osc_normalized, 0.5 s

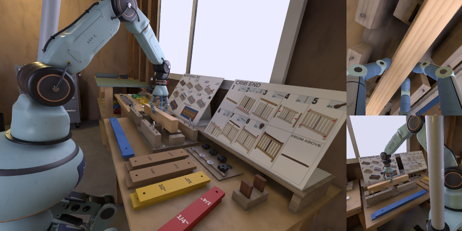R 435 223 101, -1 -4 -100, 100 2 -1, 37, tips 0 -35 147, 18 14 144, -18 14 144. Base. Camera 88 -610 340, 45 85 -28, 89 -45 8

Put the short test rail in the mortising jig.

[0.001, -0.012, -0.138, 0.060, -0.002, 0.001, 0.69, 0.000, 0.000, 0.000, -0.024, 0.021, 0.001, 0.022, 0.020, 0.001, 0.000, 0.000, 0.000]
